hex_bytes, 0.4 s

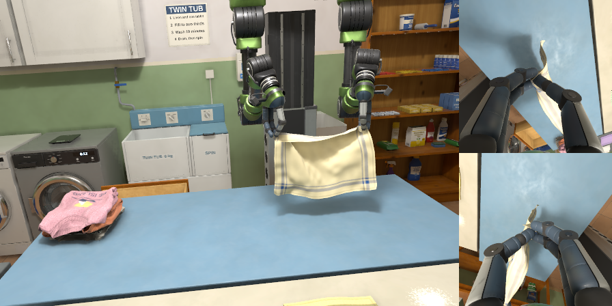R 136 285 1081, 0 99 -10, -50 9 86, 0, tips 0 -9 143, 12 1 146, -12 2 146. L 450 286 1107, 1 100 -10, -44 -8 -89, 0, tips 0 4 144, 12 -5 146, -12 -8 147. Base. Camera 1458, -2 31 95, 100 6 0

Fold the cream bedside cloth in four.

83C8928267C67E77FEFF480080080080080080080080080077D7CB8248267DD858FFF800800800800800800800800800800800800
